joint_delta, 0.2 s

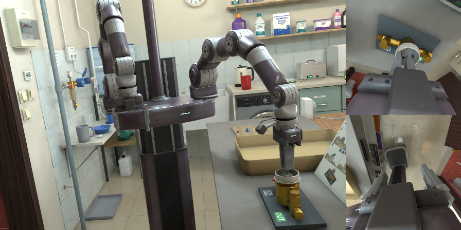R joints -7 -8 31 123 0 33 7, 311 -160 1133, 0 0 -100, 0 -100 0, 94. L joints 12 51 20 65 0 44 72, 548 295 999, 0 -1 -100, 100 -10 0, 15. Torso joints 851. Base. Camera 1437 -213 1394, -96 17 -20, 20 97 -11

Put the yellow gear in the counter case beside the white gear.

R499499500501500500501500 L517439515551500494503500 B500500500
